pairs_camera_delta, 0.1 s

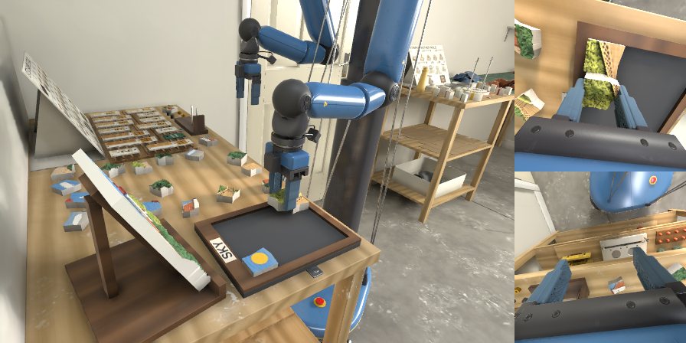R -36 -265 1155, -5 90 44, 53 40 -75, 94. L 56 60 717, -5 90 44, 53 39 -75, 46. Base. Camera 416, 5 -90 -44

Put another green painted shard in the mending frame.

R: position x=+0 y=+0 z=+0 | L: position x=-1 y=+10 z=+5 rotation rx=-0.1 ry=-0.1 rz=+0.1 grip=-10 | base forward=+0 left=+0 turn_left=+0.0
